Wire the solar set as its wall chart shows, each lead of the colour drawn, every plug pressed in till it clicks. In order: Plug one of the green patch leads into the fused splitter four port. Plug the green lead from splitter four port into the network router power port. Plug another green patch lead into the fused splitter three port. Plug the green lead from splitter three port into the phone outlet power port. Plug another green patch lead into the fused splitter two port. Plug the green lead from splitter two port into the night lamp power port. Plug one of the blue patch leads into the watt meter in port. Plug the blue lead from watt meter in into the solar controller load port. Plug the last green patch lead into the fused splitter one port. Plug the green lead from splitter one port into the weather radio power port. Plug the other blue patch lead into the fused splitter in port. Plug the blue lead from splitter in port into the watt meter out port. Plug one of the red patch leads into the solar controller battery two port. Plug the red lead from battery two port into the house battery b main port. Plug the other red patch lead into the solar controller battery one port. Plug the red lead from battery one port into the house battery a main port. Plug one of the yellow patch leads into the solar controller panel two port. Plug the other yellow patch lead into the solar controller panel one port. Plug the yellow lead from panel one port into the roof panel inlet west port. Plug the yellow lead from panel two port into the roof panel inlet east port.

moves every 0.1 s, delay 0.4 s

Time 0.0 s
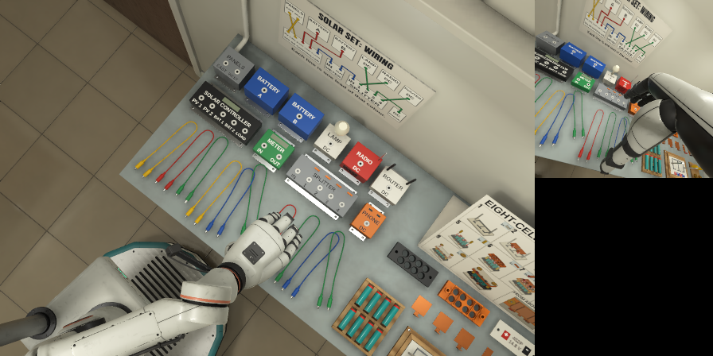C581 R498775255500600501571500570136t521485675i530648677m506649678r482650673l460647646e384713188

hold
B501496500
B502485500
R501500499 B504471500
B506457500
B507447500
B508442501
B508441501
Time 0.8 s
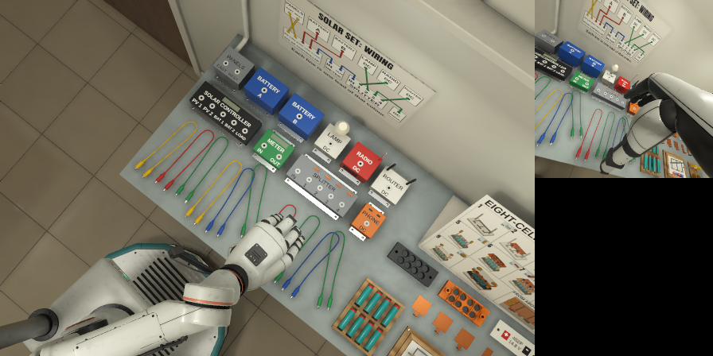C581 R501775253500600500571500570136t521485675i530648677m506649678r482650673l460647646e386713187

B508445500
B507451500
B505461500
B503474500
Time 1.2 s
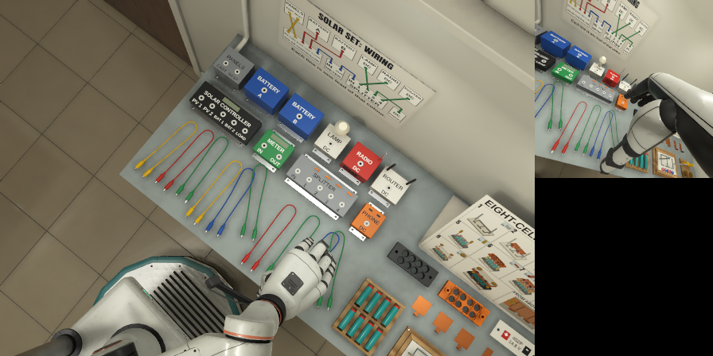C581 R520775239500600501571500570136t521485675i530648677m506649678r482650673l460647646e403713174

B502489500
hold
hold
hold
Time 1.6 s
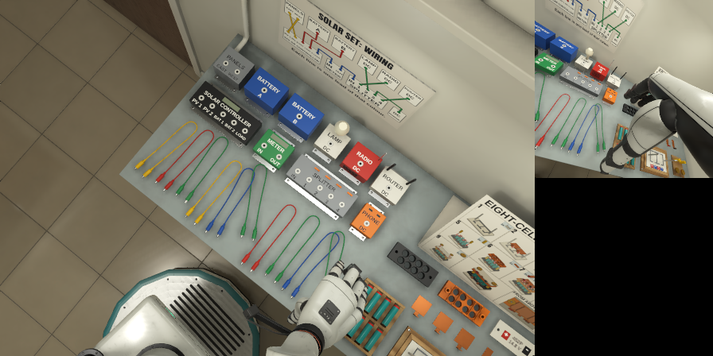C581 R536775227499600501571500570136t521485675i530648677m506649678r482650673l460647646e421713161

hold
hold
hold
Rm500499500
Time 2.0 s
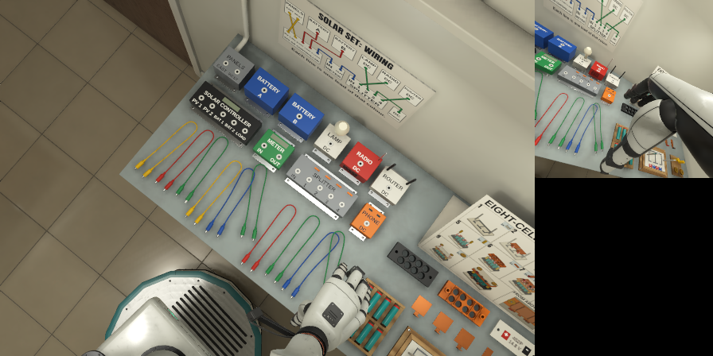C581 R537775226500600501571500570136t521485675i530648677m506649678r482650673l460647646e423713159

Ri498500500m500483501r500491501l500499501
Ri495500500m500439481r500454496l502475509
Ri493500499m502420447r502415462l507432500
Ri494500499m503443438r503427433l510414462
Rm502479457r503464436l506444435
Rm501495483r501493468l501484447
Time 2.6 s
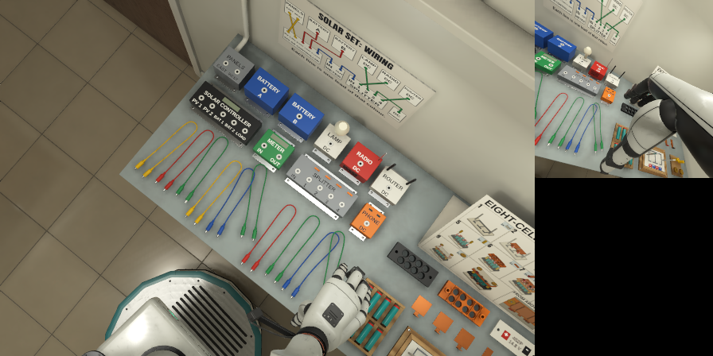C581 R537775226500600501571500570136t521485675i529648677m506644678r482647673l460647646e423713159

Rm501499491r501499492l500501480
Rr500501493l501500493
Rl501500495
Rr500500497l501500497
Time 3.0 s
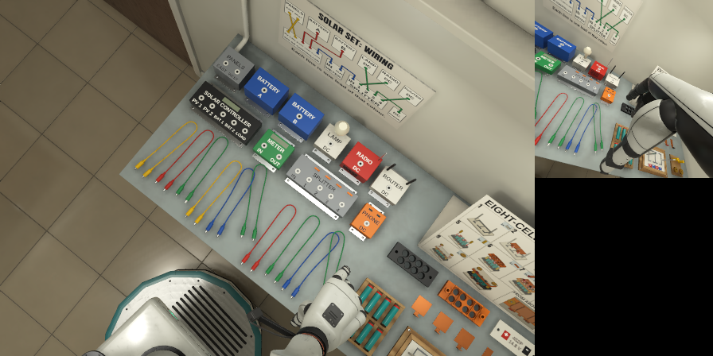C581 R537775226500600501571500570100t521484675i522648676m508563615r485557608l470554610e423713159

Rr500500499l500500499
hold
hold
hold
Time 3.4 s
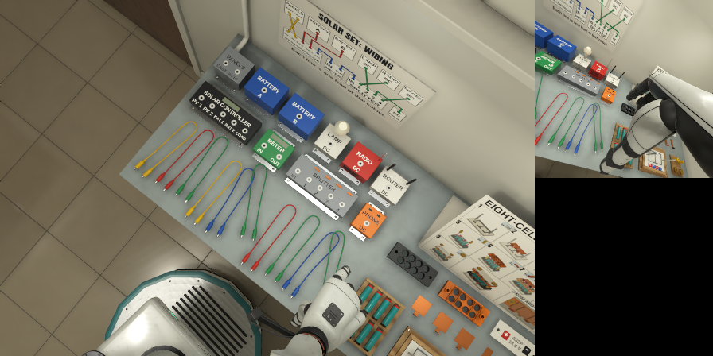C581 R537775226500600501571500570099t521484675i521648676m509562606r486557595l470555586e423713159

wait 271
R498507503497494501500t500505501i500487502
R496515506494489503500t500511501i500482502
R495519508493486504500t500512501i500484501
R494519508493484504500t500513500i500487500
R494519508493484504500t500512500i500487500
R494520508493484505500t500512500i500487500
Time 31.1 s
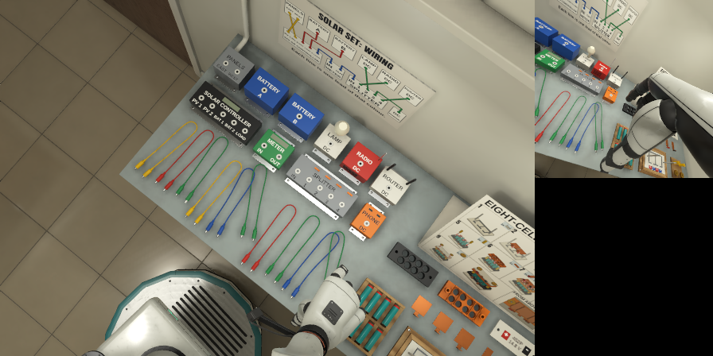C581 R536777227499600498567503575091t522488676i521639678m509562606r486557594l469555585e424713159

R494519507494483505500t500512500i500487493
R494519507495483505500t499512500i500488486
R494519507496484505500t500510499i502488481
R494519507496484505500t500509494i502490487
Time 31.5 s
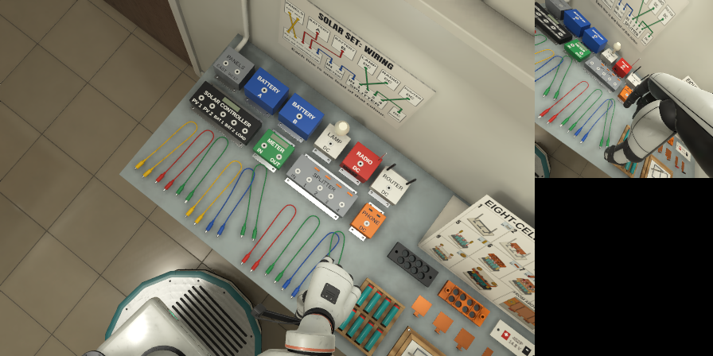C581 R534785230495599485547515587064t522505677i521620678m509562606r486557594l469555585e432712163

R494519507496484506500t501510486i502490494
R494520507497484506500t501509483i501491498
R494520507497483506500t501509485
R493520507498483506500t501510492i500495500
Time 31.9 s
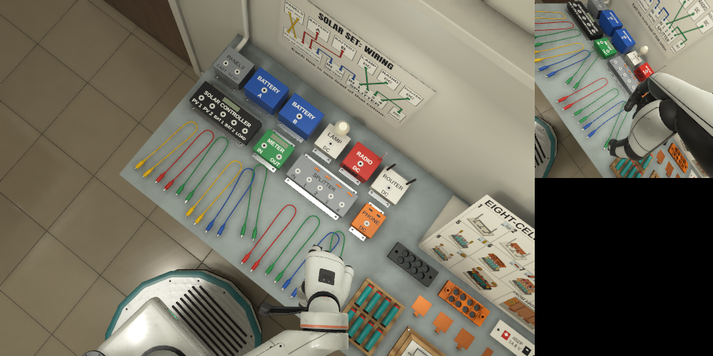C581 R531794233494597476522525594040t521520676i523601660m509562606r486557594l469555585e441713167

R494520507498484507500t501509496i500497500
R494520506499484507500t501507499
R494521506500483507500t501505500
R493521506500484508500
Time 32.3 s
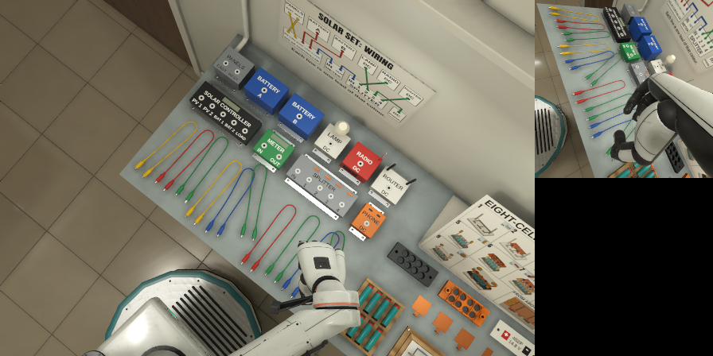C581 R529802236493595469495531595022t523533656i524591656m509562606r486557594l469555585e451714173

R494521506500484508500t500503500
R495522506501484508500t500499499i500498499m500500499l501500499
R494523505502484509500t500503498i501494498m500500497r500501497l501501497
R495523504503485509500t500500499i500499500m499500500r500500499l501500500
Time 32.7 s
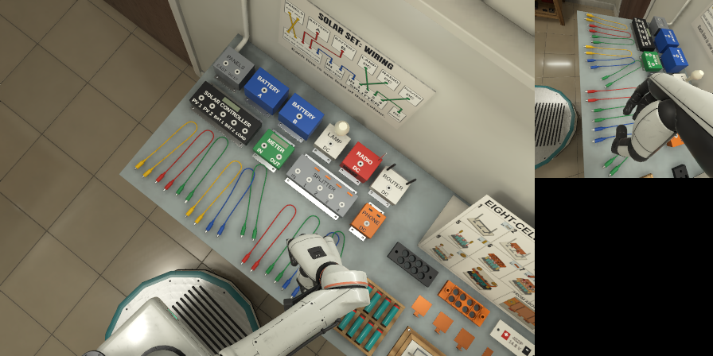C581 R526812239492594466468530590012t524542655i525589657m509561606r486557594l469555585e460717180

R496525503504485509500t500504499i500497499m500500499r500500498l500500499
R497526502504486510500t500500501i499503501m500501502r500500502l500500501
R498526501505487511500l500500501
R499527499506488510500
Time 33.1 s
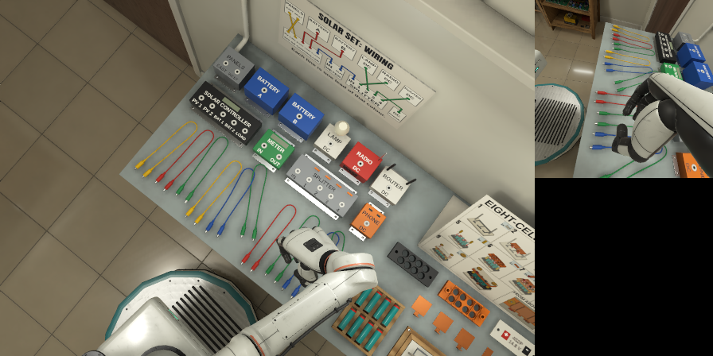C581 R523821241489593465443523579008t524544653i525586655m509561604r486557592l470556583e470723187

R500525499504492508500
R500521499502495507500
R500512499
hold
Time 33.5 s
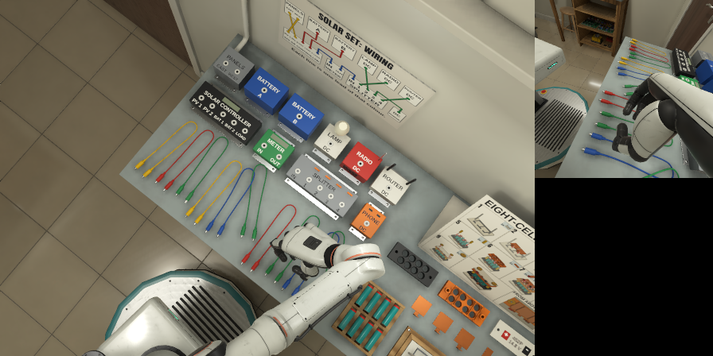C581 R522833243482593469425508566009t524545654i525589656m509562605r486557594l470555585e480731193

hold
hold
hold
hold
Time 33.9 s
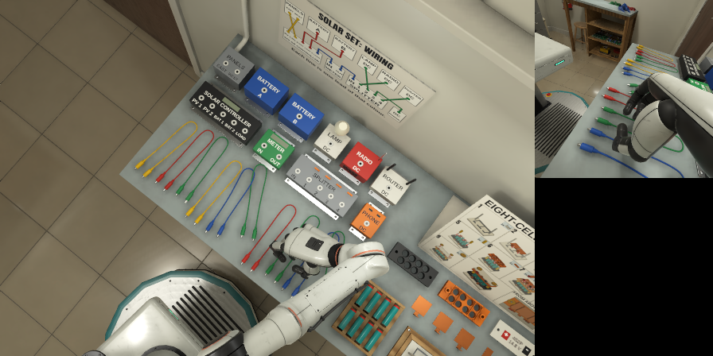C581 R522840243477593470421500561010t524545654i525589657m509562605r486557594l470555585e488738197

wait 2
R495500493
R490501486
R486501480
R484502478500499500500
R482504475
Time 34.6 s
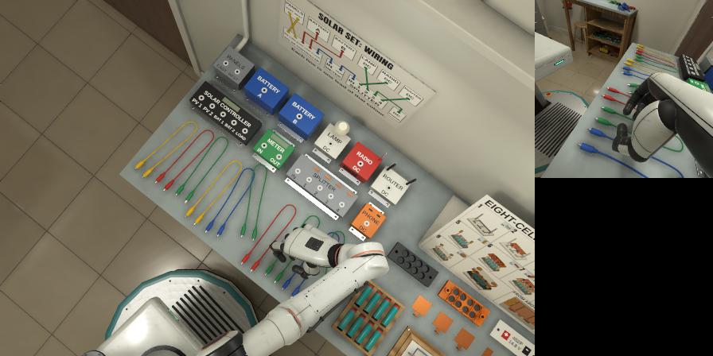C581 R522840243477593470421500561010t524545654i525589657m509562605r486557594l470555585e487737197

R481506475
R485510479
R489513484
R493514491
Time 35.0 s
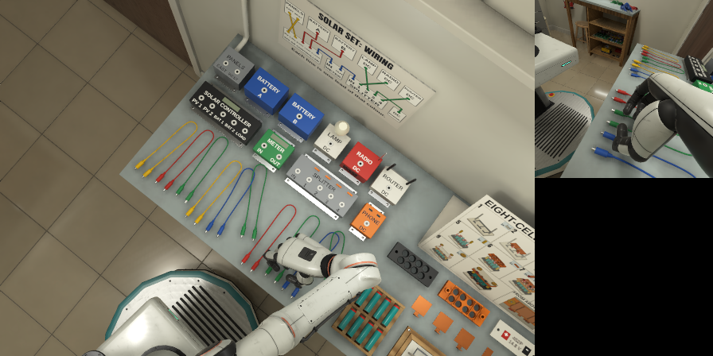C581 R517841235478593470421500561010t524545654i525589657m509562605r486557594l470555585e484733193

R497512497
R503508503
R506502508
R507499510
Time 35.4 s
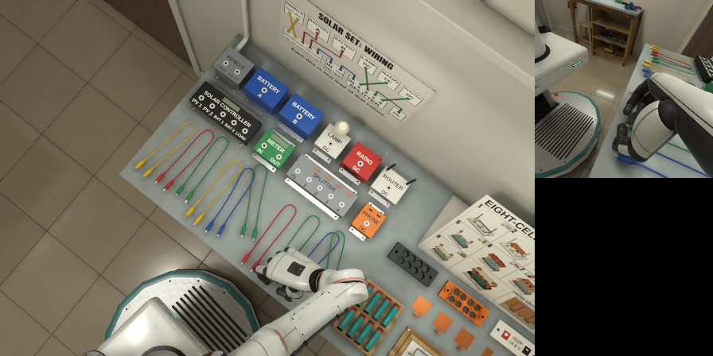C581 R511846226478593470420500561010t524545654i525589657m509562605r486557594l470555585e480729189

R507500510
R508500509
R508500510
R507500510t500500501
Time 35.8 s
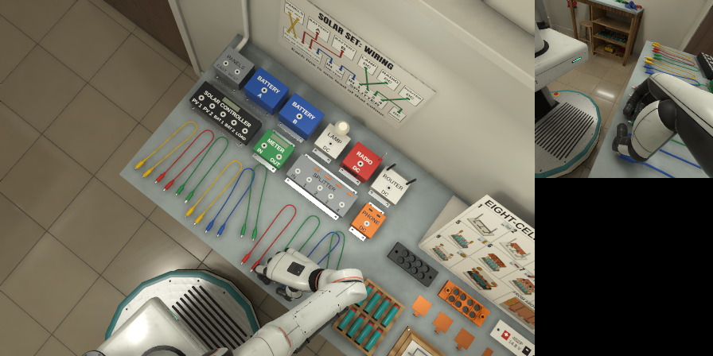C581 R511849227477593470420500561010t524545654i525589657m509562605r486557594l470555585e483731191

R507501509
R504502505
R501503501
Ri500500501
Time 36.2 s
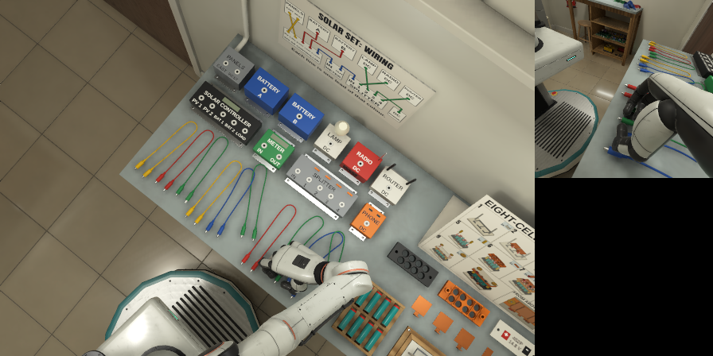C581 R515850232477593470420500560010t525545654i525589656m509562605r486557594l470555585e485734193

hold
hold
Ri499501501
Rt499503500i499498501
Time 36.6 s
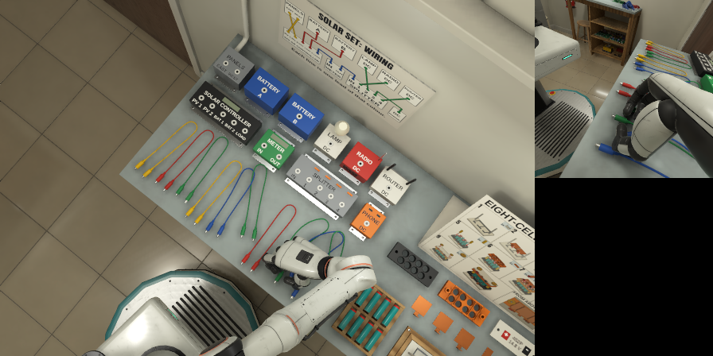C581 R517850234477593470420500560009t525545655i525588656m509562605r486557594l470555585e487736195

Rt500505500i500496501
hold
Rt500504499i500496500
Ri500495500
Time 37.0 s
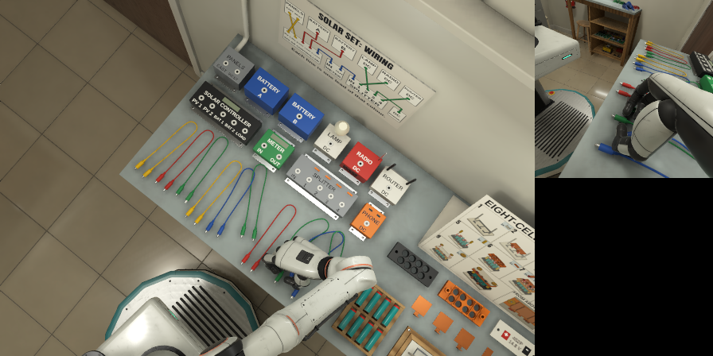C581 R517850235477593471420499560009t525545655i525588656m509562605r486557594l470555585e487736194

Rt500503500
Rt500503500i500495500
Rt500503500i500496500
Rt500499500i500501501
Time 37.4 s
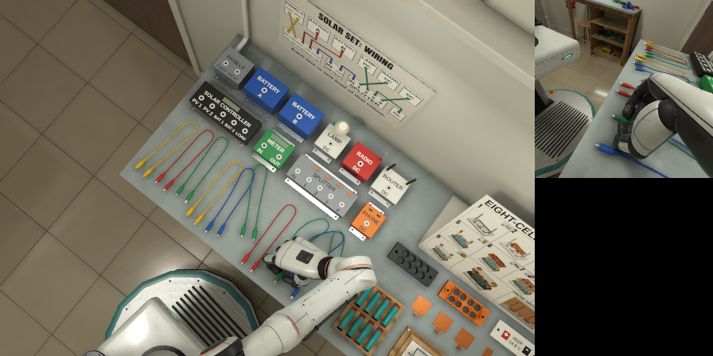C581 R517850235477593471420499560002t525550655i526584657m509562605r486557594l470555585e487736195

Rt500503498i500498498m500500498r500500498l501500499
Rt501507496i501494496m500499495r500500496l501500496
Rt501510495i501491495r500500496
Rm500500495r500500496l501501496
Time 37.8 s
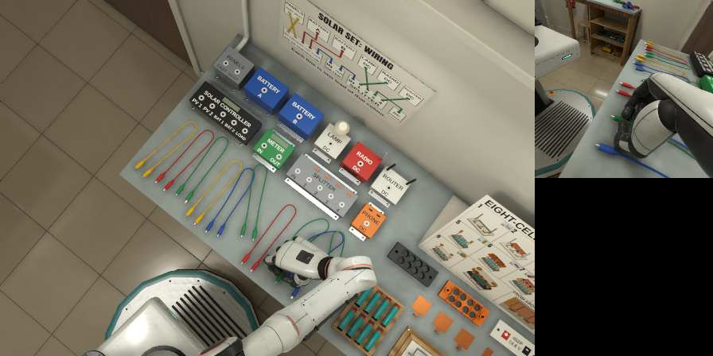C581 R517850235477593471420499560000t525552655i526579656m509562605r486557594l470555585e487736194

Rt501510496m500500495r500500496l501501496
Ri502491496m500500496r500500496
Rm500500496r500501496l500501497
Rm500500496r500501496l500501497
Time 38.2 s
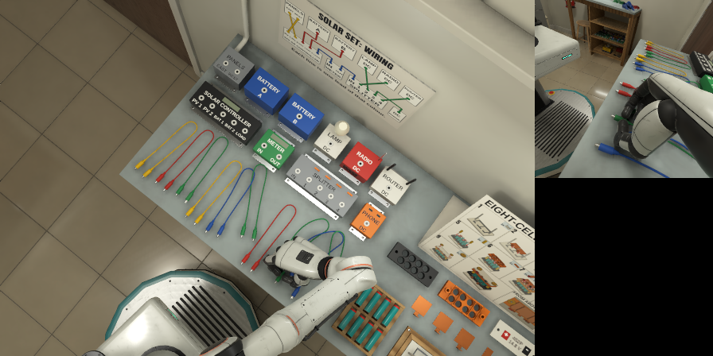C581 R517850235477593471420499560000t525553654i526578655m509561601r486557590l470555581e487736194

Rm500500496r500501496l500501497
Rm500501496r499501496l500501497
hold
R499500499m500502498r499502498l500501498
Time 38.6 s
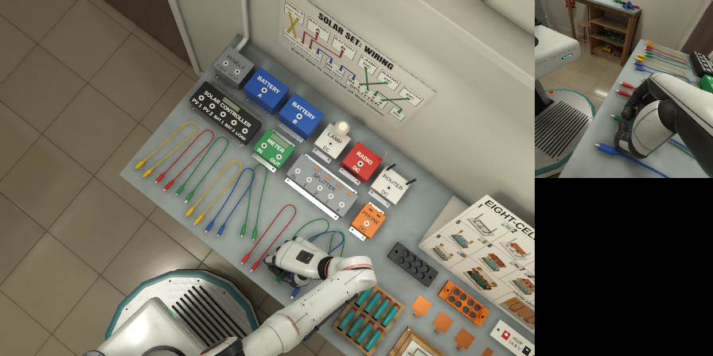C581 R517850235477593471420499560000t525553654i527578656m509562596r486557586l470557577e487736194

R499494499500500497500
R498487499500499493500
R496480499500498487500t500508496m500500499r500502499
R496477499500498483500t500507497i501492496
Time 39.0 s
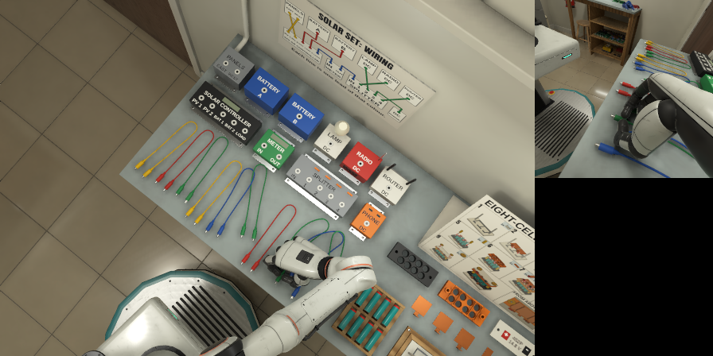C581 R517850235477593470420500560000t525554654i527579656m509563590r486558581l469558573e487736195

R497475500501498482500t500508496i501491495
R499477502502498481500t501509495i502490494
R502479504503499481500
R504481506503500482500
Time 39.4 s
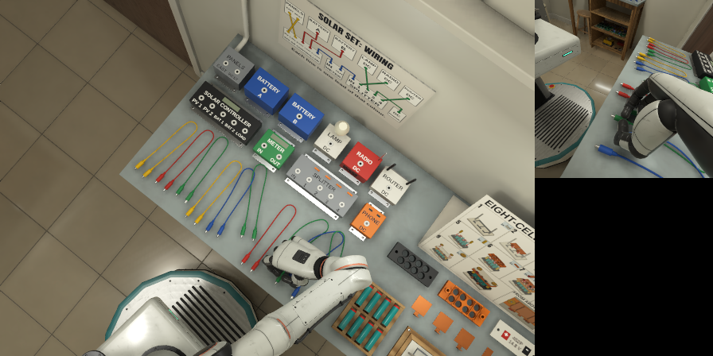C581 R517846234487595470420508559000t525554654i527579656m509564589r486560580l469559572e480730192

R507483509504500482500
R510486511505500481500
R513488513506501482500
R514489514507502482500
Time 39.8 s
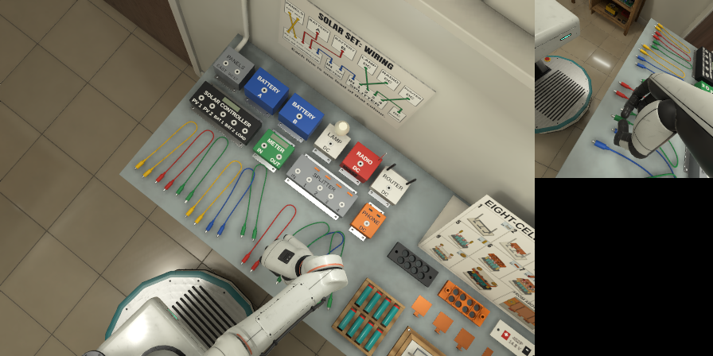C581 R518836235515595472424529558000t525553654i527578656m509564589r486561579l469559572e463719184

R516490516508502482500
R517491516508502483500
R519492517509503483500
R519493517510503484500
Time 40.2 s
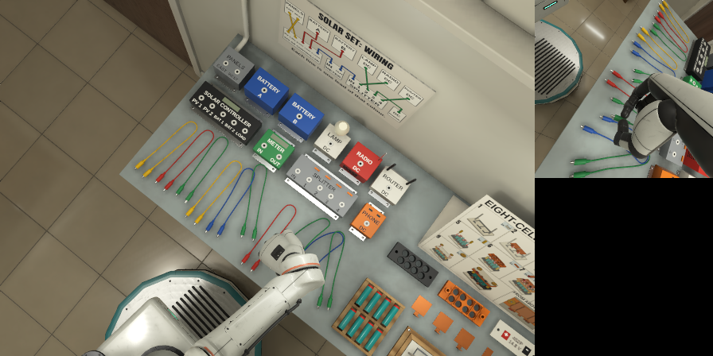C581 R524830240540589478435544562000t525554654i527578656m509564589r486561579l469559572e452715178

R520494518511503484500
R521494519512503484500
R521495520513503486500
R522496520514503487500
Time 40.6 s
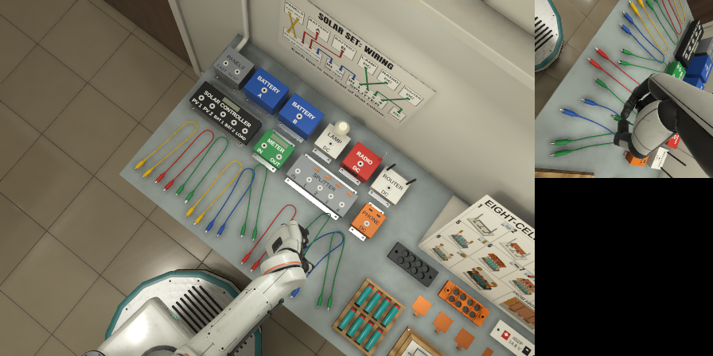C581 R533826248560578485451552570000t525554654i527578656m509564589r486561579l469559572e446714175

R523496519514503487500
R522496519514503488500
R522496520514502489500
R521498521515502490500
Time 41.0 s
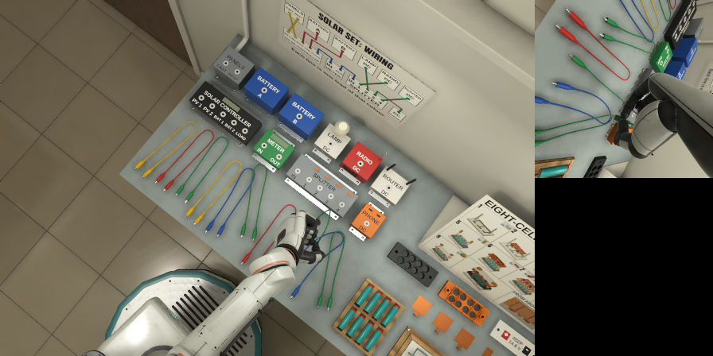C581 R543823257575566492466548581000t525554654i527578656m509564589r486561579l469559572e445713174

R521499522516501490500
R520500522515500491500
R519502522515499492500
R518506522515498493500
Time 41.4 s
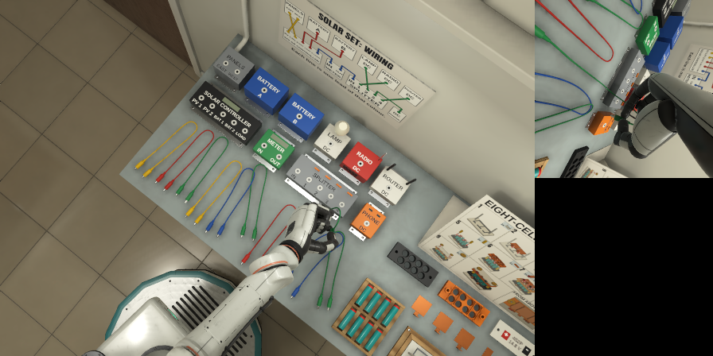C581 R554820266585553500478535591000t525554654i527578656m509564589r486561579l469559572e448714177

R510514521514497494500
R502520518512496496500t501511495i501490495
R495521512507496498500
R493518507503496500500
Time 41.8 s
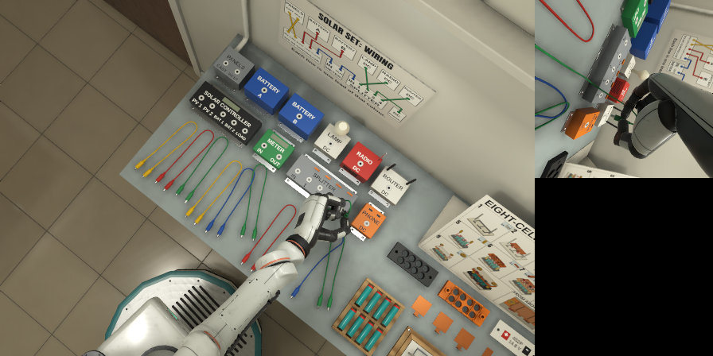C581 R563819277590542509483516597000t525554654i527578656m509564589r486561579l469559572e455717184

R495511503
R498504500t501507497i501492496
Rt500505498i500495498
hold
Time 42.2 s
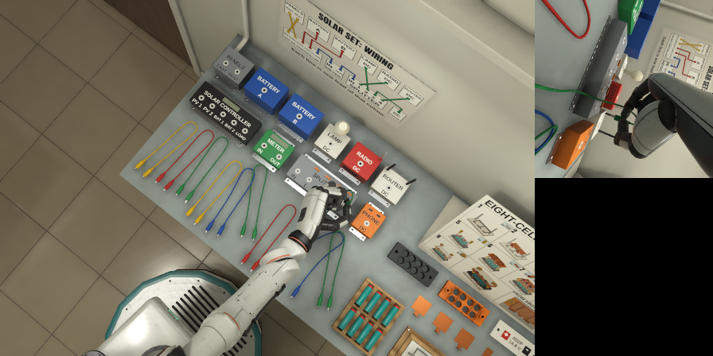C581 R565826285592535519480501598000t525554654i527578656m509564589r486561579l469559572e464722193

hold
hold
hold
hold
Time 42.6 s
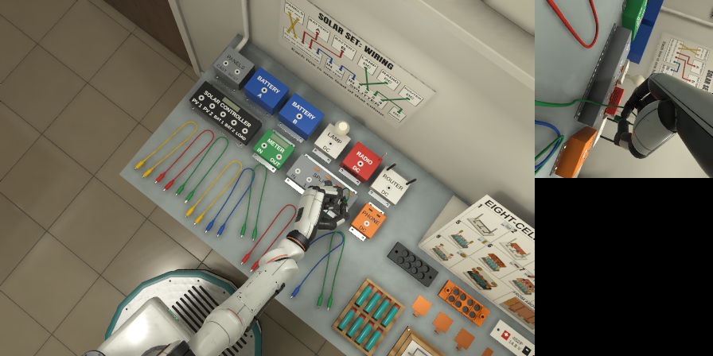C581 R563828287591535521478500597000t525554654i526578657m509564589r486561579l469559572e466723194

hold
hold
hold
hold
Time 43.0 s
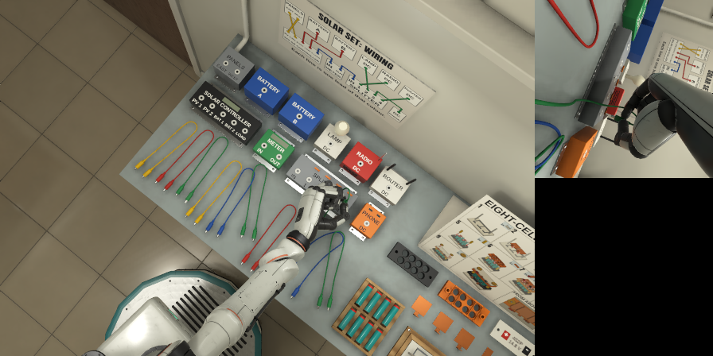C581 R563829287591535521478500597000t524554655i526578657m509564589r486561579l469559572e466723194

hold
hold
hold
hold
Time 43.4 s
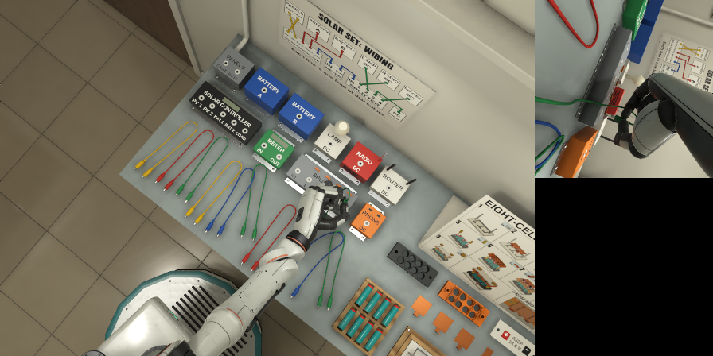C581 R563829286591535521478500597000t524554655i526578657m509564589r486561579l469559572e466723194

R498506498500500499500
R497512497500500498500
R498511497i501494497
R499506498
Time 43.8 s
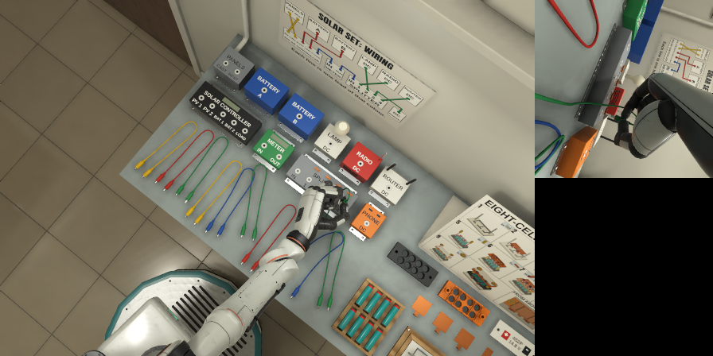C581 R563829287591535521478500597000t524554655i526578657m509564589r486561579l469559572e466723194

R499504499
R499504499
R499503499
R499503499
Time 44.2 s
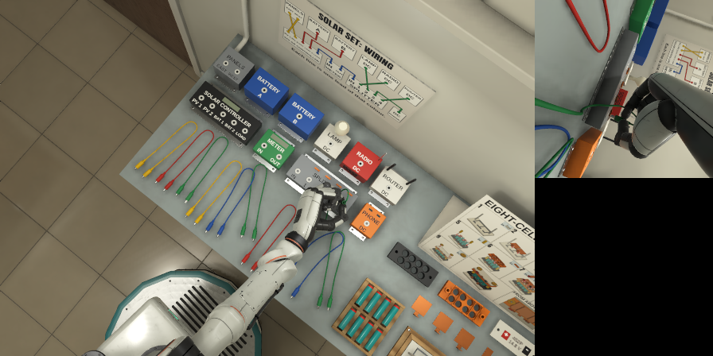C581 R563832286592534521478500597000t524554655i526578657m509564589r486561579l469559572e467725196

Rt501507497i501493497
Rt501508496i501492496
Rt502509496i502491495
Rt502511495i502490494
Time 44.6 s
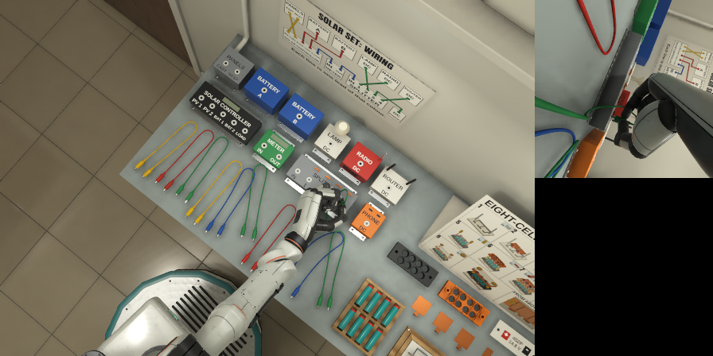C581 R563834286592533521478500597000t524553655i526578657m509564589r486561579l469559572e468726197

Rt502512495i502489494
hold
hold
Rt502512494
